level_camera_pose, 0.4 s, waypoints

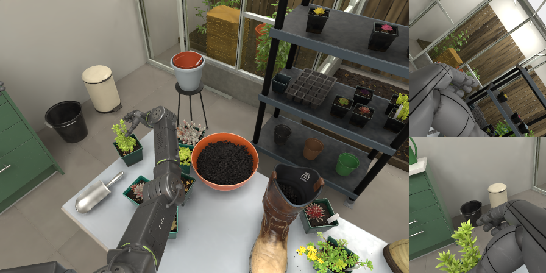R -316 738 724, -76 62 -20, -26 0 97, 77, tips 13 -5 104, 18 84 105, 3 84 105, -10 85 102, -24 84 88. L -515 378 490, 99 -8 12, 11 -12 -99, 81, tips 13 10 103, 18 -89 104, 3 -89 105, -11 -90 102, -24 -88 86. Camera 1672, -1 74 67, 100 1 0
R421684431424562480474500597077t500500500i500500500m500500500r500500500l500500500 L371595373599492512511488401081t500500500i500500500m500500500r500500500l500500500

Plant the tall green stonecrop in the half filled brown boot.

R411686429425563479473500596077t500499500l500501500 L371595372599492512511488401081
